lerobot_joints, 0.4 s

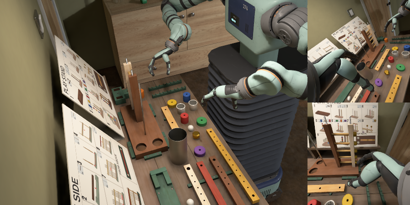R joints 44 53 -65 135 33 -85 156, 408 -72 167, 24 64 -73, 92 -39 -4, 54, tips 12 6 105, 18 72 105, 3 73 106. L joints -20 71 28 133 113 -67 21, 327 313 262, 2 -31 -95, -88 45 -16, 81, tips 13 10 103, 18 -89 104, 3 -90 105. Torso joints 308. Base. Camera 691 941 882, -18 -75 -64, -95 30 -9
{"right_j1.pos": 43.9, "right_j2.pos": 53.0, "right_j3.pos": -65.2, "right_j4.pos": 134.6, "right_j5.pos": 32.7, "right_j6.pos": -85.2, "right_j7.pos": 155.7, "right_grip.pos": 67, "right_thumb_x.pos": 12.4, "right_thumb_y.pos": 6.2, "right_thumb_z.pos": 104.9, "right_index_x.pos": 17.7, "right_index_y.pos": 72.5, "right_index_z.pos": 105.5, "right_middle_x.pos": 3.0, "right_middle_y.pos": 72.6, "right_middle_z.pos": 105.5, "left_j1.pos": -19.6, "left_j2.pos": 71.0, "left_j3.pos": 27.7, "left_j4.pos": 133.3, "left_j5.pos": 112.7, "left_j6.pos": -67.2, "left_j7.pos": 21.2, "left_grip.pos": 100, "left_thumb_x.pos": 12.7, "left_thumb_y.pos": 10.3, "left_thumb_z.pos": 103.3, "left_index_x.pos": 17.8, "left_index_y.pos": -89.1, "left_index_z.pos": 104.2, "left_middle_x.pos": 3.4, "left_middle_y.pos": -89.6, "left_middle_z.pos": 105.2, "t1.pos": 307.9, "forward.pos": 0.0, "left.pos": 0.0, "turn_left.pos": 0.0}

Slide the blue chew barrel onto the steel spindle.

{"right_j1.pos": 21.2, "right_j2.pos": 25.7, "right_j3.pos": -59.3, "right_j4.pos": 135.2, "right_j5.pos": 29.6, "right_j6.pos": -127.6, "right_j7.pos": 158.1, "right_grip.pos": 67, "right_thumb_x.pos": 12.4, "right_thumb_y.pos": 6.1, "right_thumb_z.pos": 104.9, "right_index_x.pos": 17.7, "right_index_y.pos": 72.6, "right_index_z.pos": 105.5, "right_middle_x.pos": 3.0, "right_middle_y.pos": 72.8, "right_middle_z.pos": 105.6, "left_j1.pos": -19.7, "left_j2.pos": 71.0, "left_j3.pos": 27.8, "left_j4.pos": 133.4, "left_j5.pos": 112.7, "left_j6.pos": -67.2, "left_j7.pos": 21.2, "left_grip.pos": 100, "left_thumb_x.pos": 12.7, "left_thumb_y.pos": 10.3, "left_thumb_z.pos": 103.3, "left_index_x.pos": 17.8, "left_index_y.pos": -89.1, "left_index_z.pos": 104.2, "left_middle_x.pos": 3.4, "left_middle_y.pos": -89.6, "left_middle_z.pos": 105.2, "t1.pos": 307.4, "forward.pos": 0.1, "left.pos": -0.1, "turn_left.pos": 0.0}
